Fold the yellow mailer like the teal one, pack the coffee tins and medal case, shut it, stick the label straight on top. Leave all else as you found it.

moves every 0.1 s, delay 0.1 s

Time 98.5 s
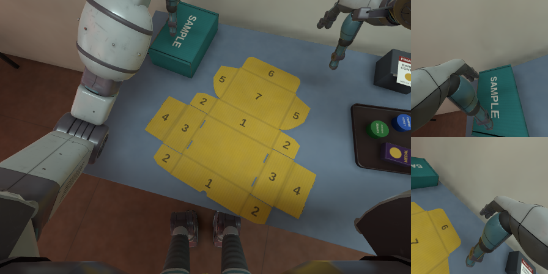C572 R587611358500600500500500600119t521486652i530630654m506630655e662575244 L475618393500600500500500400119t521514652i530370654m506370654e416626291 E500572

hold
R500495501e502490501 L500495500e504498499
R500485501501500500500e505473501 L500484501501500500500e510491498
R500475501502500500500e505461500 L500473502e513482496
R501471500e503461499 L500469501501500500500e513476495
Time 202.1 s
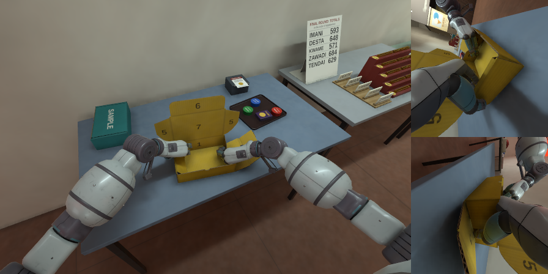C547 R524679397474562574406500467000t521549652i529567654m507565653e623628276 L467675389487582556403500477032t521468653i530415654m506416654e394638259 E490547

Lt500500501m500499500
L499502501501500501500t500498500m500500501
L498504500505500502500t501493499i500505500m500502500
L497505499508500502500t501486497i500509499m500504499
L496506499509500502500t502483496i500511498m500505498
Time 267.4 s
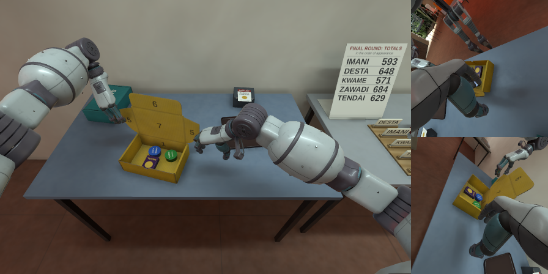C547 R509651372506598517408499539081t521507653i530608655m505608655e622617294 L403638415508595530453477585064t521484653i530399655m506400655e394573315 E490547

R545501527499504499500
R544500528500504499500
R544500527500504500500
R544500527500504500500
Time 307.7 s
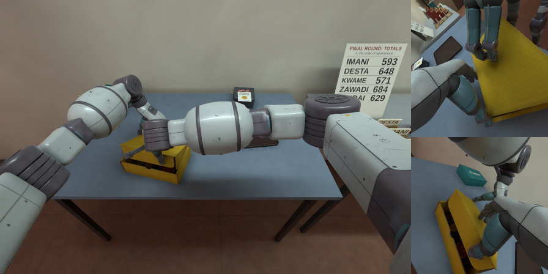C547 R452652375503599511459491591085t523503653i530608654m506609654e576583341 L440668409479598503403479513114t521509653i529375655m506375654e402596309 E490547

Rt496510500 Lt506496501
Rt496510500
R500501502t497510500 Li502500500
hold
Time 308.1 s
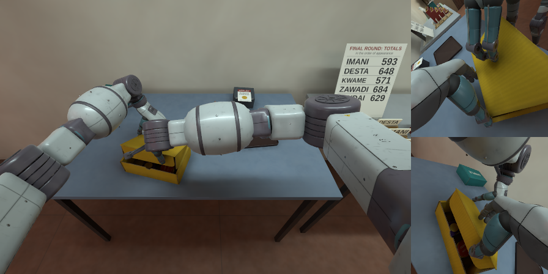C547 R452652375503599511459491591083t521506653i530608654m506609654e576583341 L440668409479598503403479512114t521509653i529375655m506375654e402596309 E490547

R500501502
Li502500500
R500503501502499499500
R500507497507499498500t498510500
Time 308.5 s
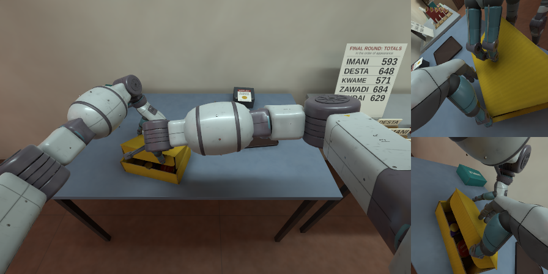C547 R452652375503599512459491591082t521507653i530608654m506609654e576583341 L439668409479598503403479513114t522510653i529375655m506375654e402596309 E490547

R499511494511498497500
R499513493512498497500e492508499
R498512494511499497500t498507501i500499501 Lt505495502i502499500
R498510494511499497500i500498501
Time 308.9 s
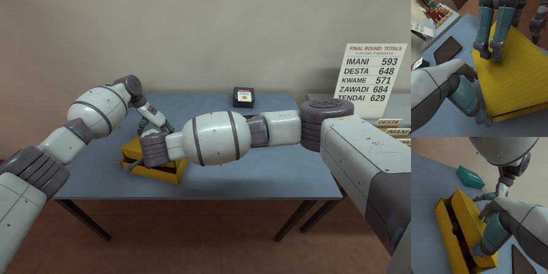C547 R452655373507597524457481588080t521510653i530610654m506609654e574586340 L440668409479598503403479513114t522510653i530375655m506375654e402596309 E490547

R498508493507499498500t498504501i500499501m500501500
R499506493496500501500t498499500i501502500m500504500
R501505494487500503500i501500500m500503500 Lt504495501
R503506494483499504500t498494499i502503500m500506500e513495499
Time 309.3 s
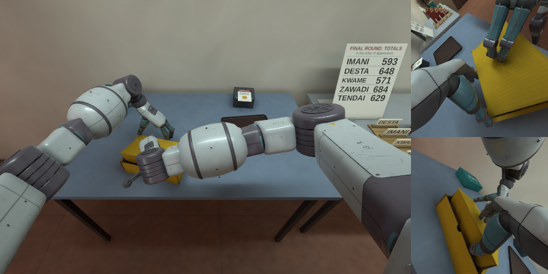C547 R451658370508595531457475587081t521510654i528613655m506610654e572589339 L440668409479598503403479513113t522509653i531375655m506375654e402596309 E490547

R502507495483499504500t498492499i502503500m500506500 Lt504496501
R501506498485499503500t498491500i502502501 Lt503496501i499500500
R500507499488499503500t501493500m500503500 Lt502497501
R499507500491500502500
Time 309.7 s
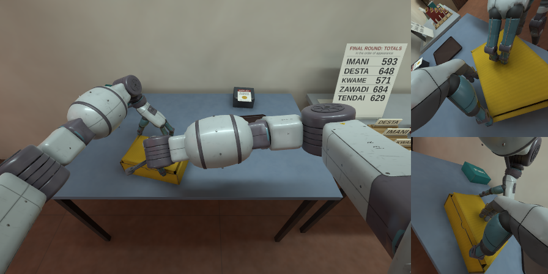C547 R452661367502600509458493590097t519501653i530619654m506617654e576588339 L439668409479598503403479513113t523509653i531374655m506375654e401596309 E490547

R499507500493500501500i500499500
R499505500496500501500
R500505500i499499500m501500501 Lt502497501
R500505499498499500500 Lt502497501
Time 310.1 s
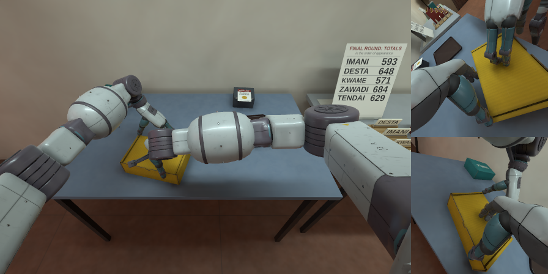C547 R451662367499600500458500591100t521498654i531618655m505618654e578589339 L439668409479598503403479513113t522509653i530374655m506375654e401596309 E490547

hold
Rm502500502
Lt502497501
R499501500 L500501502
R499488500e500490505 L501496508
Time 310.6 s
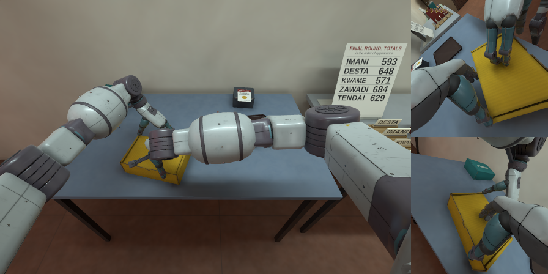C547 R451662367499600500458499591100t521498654i530618655m505618654e578589338 L439668409479598503403479513114t522509653i530374655m506375654e401596309 E490547

R503473500499500499500t501501500m501497500e504483506 L501485513
R514461501504502500500t501505500i500496500m499494499e515480503 L498465512t500499500
R527463501507504501500t500508500i500492500m499491499e526483498 L495454506501499499500t498500499i500503500m500503500
R538476508508505502500t500510500i500490500m499489500e535489494 L491459496505497495500t498498499i500505500m500505500
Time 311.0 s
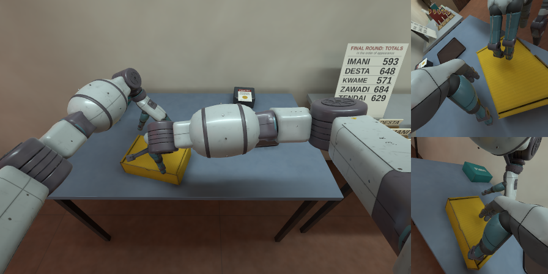C547 R454652366499600502459498591097t521500654i530617655m506616655e582583339 L440660412480598503403480513111t524506654i530374655m506375654e404591311 E490547

R544489516508506501500t500510500i500490500m500489500e539493490 L484470490508495491500t498497499i500505500m500505500
R545496522508506501500t500510500i500490500m500489500e539496487 L471486484509494489500t499496500i500505500m500505500
R543497525508505501500t500509500i500490500m500489500e538495485 L462496481509493488500t500495500i500505500m500505500
R542500527508505501500t500509500i500490500m500489500e534497485 L459505478509493488500t500495500i500505500m500505500
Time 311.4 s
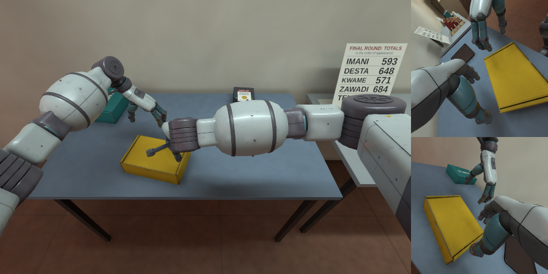C547 R469644372497599513466487593075t522510654i530606655m506604655e598579336 L435647411488599510401487506103t522504653i530380655m506380654e387593302 E490547

R541499530509505501500t500509500i500489500m500488500e530497485 L461505478510493489500i500504500m500505500
R539499533509505501500t500509500i500489500m500489500e525497486 L462505477510493489500t500496500i500505500m500505500
R536499535509505501500t500509500i500493500m500495500e521498488 L466505480508494491500t500496500i500505500m500505500
R533500537509505501500t500510500i500494500m500496500e517500490 L480505489504497495500t500496500i500505500m500505500
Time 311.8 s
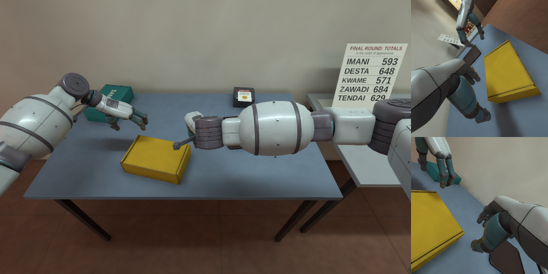C547 R490643388497596528474473593048t521522654i530591655m506588655e612577329 L417647401504597526400506493091t521498653i530386655m506386654e370602281 E490547

R532500539509506501500t500503499i500495499m500497499e514501491 L494503497t500496500i500505500m500505500
R533500540509506501500i500498500m500499500e512500491 Lt500496500i500505500m500505500
R534500539509505501500t500501500i500498500e511501491 L501501501500500500500t500496500i500505500m500505500
R532500537509505501500t500505499i500496499m500499499e510503492 Lt500496500i500505500m500505500
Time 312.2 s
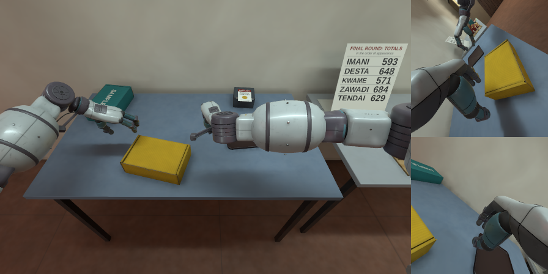C547 R504642405498592540483460590035t522529653i530585655m506584654e619577325 L412648398508595530401511491080t522493653i530393655m506392654e367604274 E490547

R531500537509505502500t500499500i500499500m500499500e508504493 Lt500496500i500505500m500505500
R531499538510505502500t500501500m500499500e506503494 L499500500t500496500i500505500m500505500
R532499539510505501500t500504500i500498500m500499500e504504495 Lt500496500i500505500m500505500
R532501538509505501500t500499500i500501500m500501500e502506497 Lt500496500i500505500m500505500
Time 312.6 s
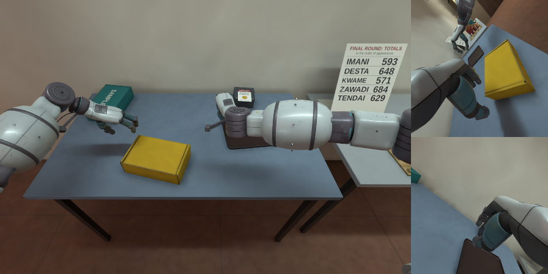C547 R519641422500585552491448585034t521530653i530583655m506584654e622578322 L412648398508595530401511491069t522489653i530399655m506398654e367604275 E490547

R532501538509505501500t500501500m500501500e500506498 Lt500496500i500505500m500505500
R532499538509505501500e498507499 Lt500496500i500505500m500505500
R531498538509505502500e496507500 Lt500496500i500505500m500505500
R531500538509506502500e493508501 Lt500496500i500505500m500505500
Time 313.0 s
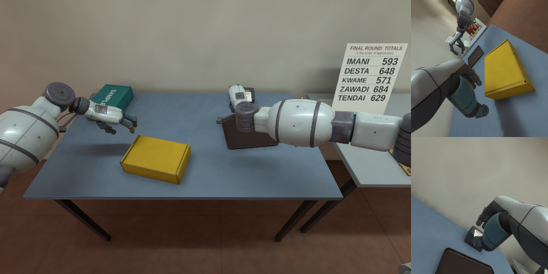C547 R533640440503578563498437578033t521531653i530584655m506584654e623580321 L412648398508595530401511491059t522484653i530405655m506405654e367604274 E490547

R531501538509505501500e490509503 Lt500495500i500505500m500505500
R530505538509505501500e488510504 Lt500495500i500505500m500505500
R528514535507504501500e485513505 Lt500495500i500505500m500505500
R519529527e481518505 Lt500495500i500505500m500505500
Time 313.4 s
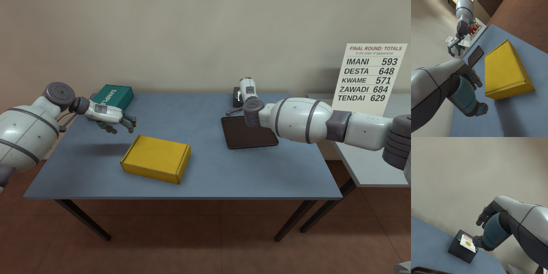C547 R547640457506569572505428569032t522532653i530584655m506584654e619583322 L412648398508595530401511491047t522479653i530411655m506411654e367604275 E490547

R512540518e478521504 Lt500495500i500505500m500505500
R504550509e474525503 Lt500495500i500505500m500505500
R500545505e476523502 Lt500495500i500505500m500505500
R498527501e485513501 Lt500495500i500505500m500505500
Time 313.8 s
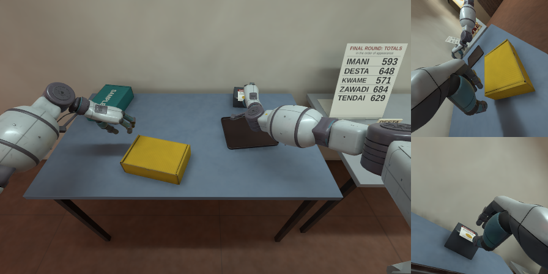C547 R554656466507567573507426567032t522532653i530584655m506584654e610592324 L412648398508595530401511491036t522473653i530417655m506417654e367604275 E490547

R499509499 Lt500495500i500506500m500505500
Lt500495500i500506500m500505500
Lt500495500i500506500m500505500
Lt499495500i500506500m500505500
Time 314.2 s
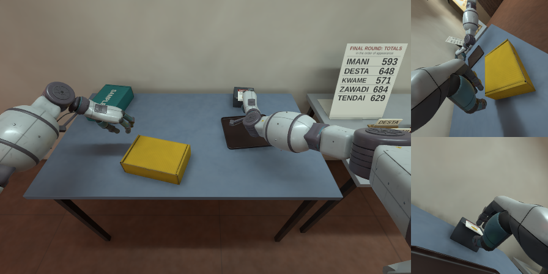C547 R553663467507567574507426567032t522532653i530584655m506584654e606595324 L412648399508595530401511491024t522468653i530424655m506423654e367604275 E490547

Lt499495500i500505500m500505500
R499500501 L499501501t500494500m500505500
Lt500494500m500503500
Lt500494500
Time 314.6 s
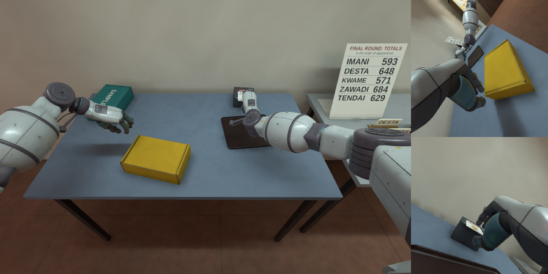C547 R553663467507567574507426567032t522532653i530584655m506584654e606595324 L412649398508595530401511491012t521462653i530430655m506429654e367604275 E490547

Lt500494500
Lt500497499i500502499m500501500
Lt500499500i500500499m499500500
Re500507497 Lt500499500
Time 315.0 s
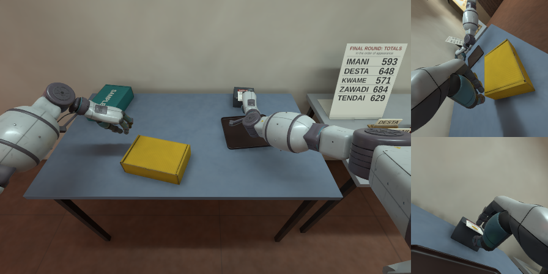C547 R553663467507567574507426567032t522532653i530584655m506584654e606595324 L412649399508595530401511491004t522455653i530431655m506430654e367604275 E490547

Re500515491 Lt500499500i500499500
R499501500e499520488 Li500499501
Re498521488 Lm501500500
Re497522487
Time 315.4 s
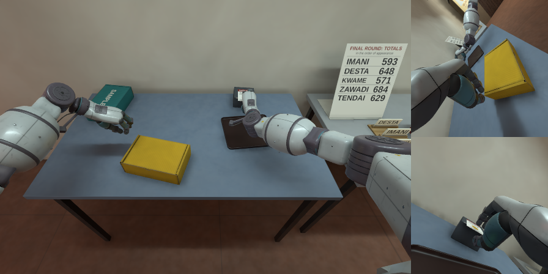C547 R553663467508567573507426567032t522532653i530584655m506584654e606600321 L412649398508595530401511491003t522454653i530431654m505430654e367604275 E490547

Re496522487
Re494521487
Re493521487
Re491521487
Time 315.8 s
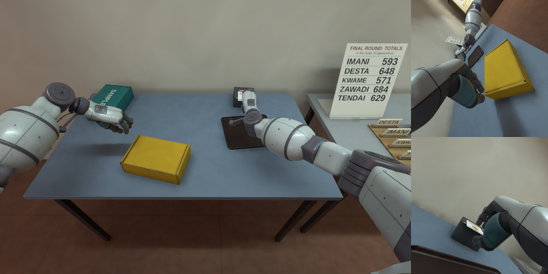C547 R553663467507568573507426567032t522532653i530584655m506584654e604609315 L412649398508595530401511491003t522454653i530430655m506430654e367604274 E490547

R499501499e490521487
Re489521487
Re487521488
Re485520488
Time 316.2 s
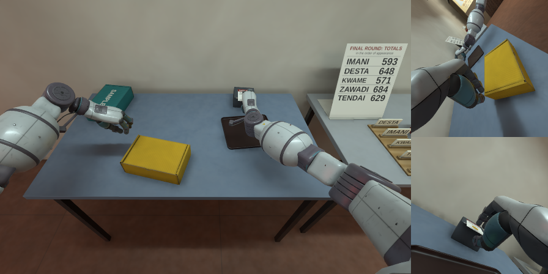C547 R553663467507568573507426567032t522532653i530584655m506584654e600618310 L412649398508595530401511491003t522454653i530430655m506430654e367604275 E490547

R499499501e484519488
Re482519489
Re484517490
R500499500
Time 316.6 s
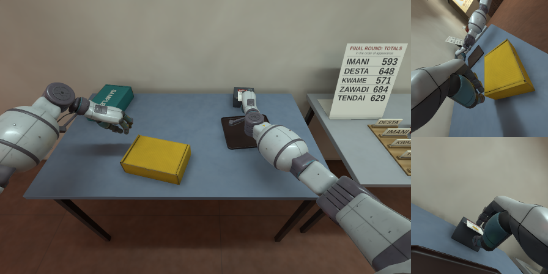C547 R553663467507568573507426567032t522532653i530584655m506584654e593627305 L412649398508595530401511491003t522454653i530430655m506430654e367604275 E490547

hold
R500500500
hold
hold
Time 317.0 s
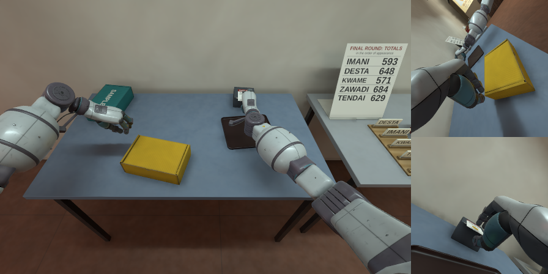C547 R553663467508567574507426567032t522532653i530584655m506584654e591629304 L412648398508595530401511491003t522454653i530430655m506430654e367604274 E490547

R501503510t500501500i500499500m500499500
R503506520501501500500t500503500i500497500
R503505520t500500501i500499500
R502503514t500502500i500498500m500499500 L500501500
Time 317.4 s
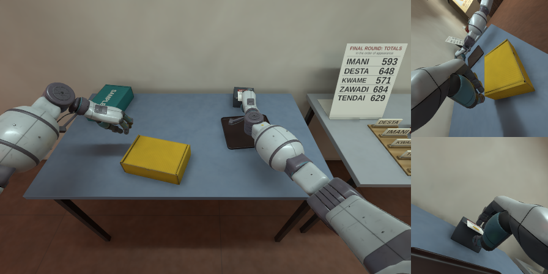C547 R554664471508567574507425566031t522533653i530583655m506584654e587627307 L412648398508595530401511491003t522454653i530430655m506430654e367604275 E490547

R502500509t500499500i500501500
R501499506
Ri500501500
hold
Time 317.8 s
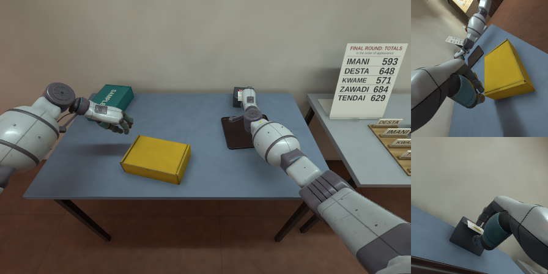C547 R554665476508566574507425566029t522534653i530583655m506583654e583625311 L412649398508595530401511491003t522454653i530430655m506430654e367604274 E490547

R500501500t500501500i500498500m500499500
Rt500505500i500495500m500496500
Ri500495500m500496500
Ri500494500m500495500
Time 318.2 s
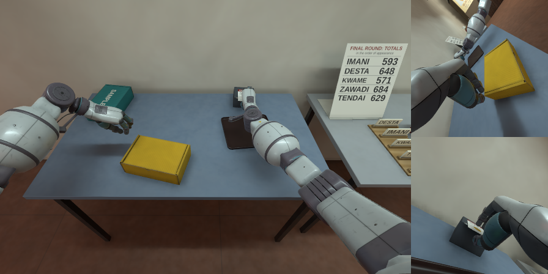C547 R554665476508567574507425566028t522534653i530581655m506582654e583625311 L412649398508595530401511491003t522454653i530430655m506430654e367604274 E490547

Rt500504500i500494500m500495500
Ri500494500
Rt500504500i500494500m500495500
Rt500504500i500494500m500495500
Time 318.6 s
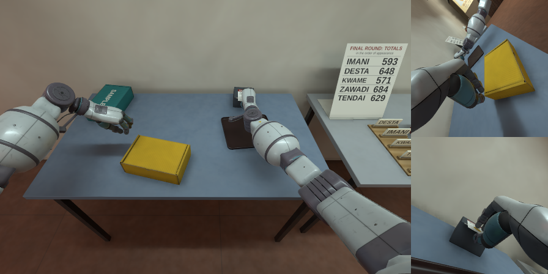C547 R554665476508567574507425566016t522539653i530574655m506576654e583625311 L412649398508595530401511491003t522454653i530430655m506430654e367604274 E490547

Rt499504500i500494500m500495500
Rt499504500i500494499m500495500
Rt500504500i500498499m500495500
Rt500505500m500495500
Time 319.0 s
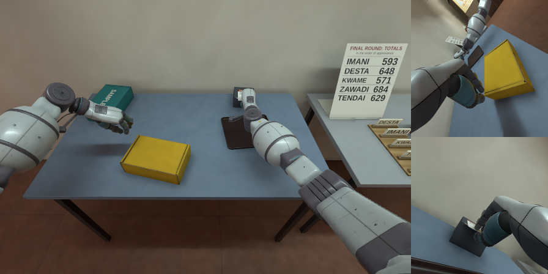C547 R554665476508566574507425566007t521543653i530568655m506570654e583625311 L412649398508595530401511491003t522454653i530430655m506430654e367604274 E490547

Rt500503499i500497499m500500499
Rt501507498i500495499m500499499
hold
Rt500507498i500495499m500497499
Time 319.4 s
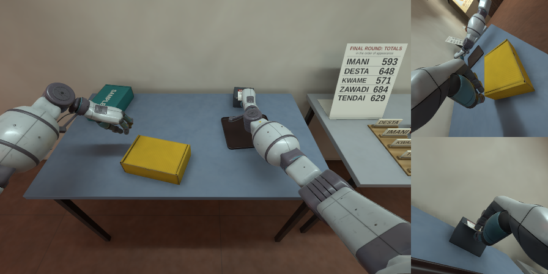C547 R554665476508566574507425566004t521544654i530567655m506569654e583625311 L412649398508595530401511491003t522454653i530430655m506430654e367604274 E490547

hold
hold
R501496507t500507498i500495498
R502490512t500508498
